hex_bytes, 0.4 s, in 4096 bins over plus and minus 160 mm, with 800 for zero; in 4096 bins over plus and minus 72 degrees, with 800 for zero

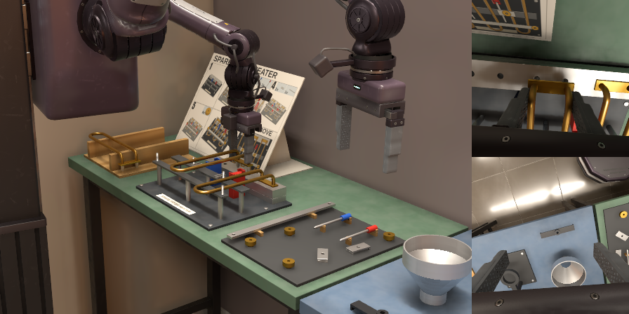R 202 364 1067, 0 100 0, -45 0 89, 110. L 14 609 1762, 0 100 0, 60 0 -80, 53. Base. Camera 702, 0 33 94, 100 0 0

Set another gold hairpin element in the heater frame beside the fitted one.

8008008008008008000008077F990E8008008009CA800800800
